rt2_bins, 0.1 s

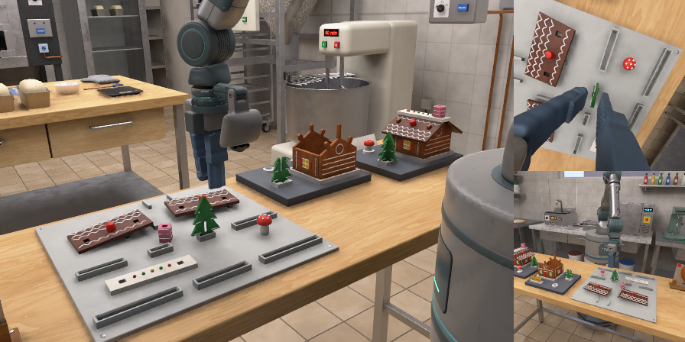R 567 -84 943, 0 0 -100, -85 53 0, 21. Base. Camera 186 632 1236, 36 -87 -33, -93 -37 -3

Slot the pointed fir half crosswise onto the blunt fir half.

0 129 128 117 128 128 127 196 128 128 128
